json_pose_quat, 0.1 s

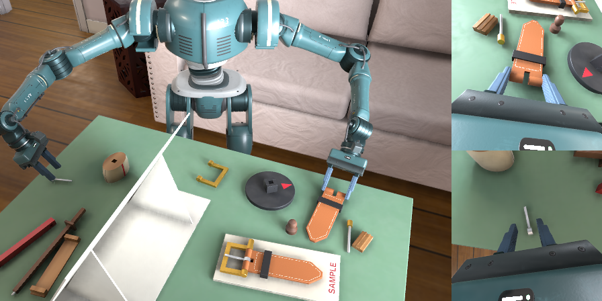R 498 -464 45, 2 45 -89, 100 -6 -1, 40. L 555 410 21, 69 -37 -62, -48 -88 -1, 63. Base. Camera 1421 81 979, -74 -1 -67, -1 100 0
{"right": {"position": [0.498, -0.464, 0.045], "rotation": [0.160, -0.708, -0.668, -0.165], "gripper": 0.040}, "left": {"position": [0.555, 0.410, 0.021], "rotation": [0.105, 0.872, -0.224, 0.422], "gripper": 0.063}, "base": [0.000, 0.000, 0.000]}

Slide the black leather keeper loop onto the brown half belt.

{"right": {"position": [0.499, -0.463, 0.046], "rotation": [0.159, -0.708, -0.668, -0.164], "gripper": 0.037}, "left": {"position": [0.555, 0.410, 0.022], "gripper": 0.061}}
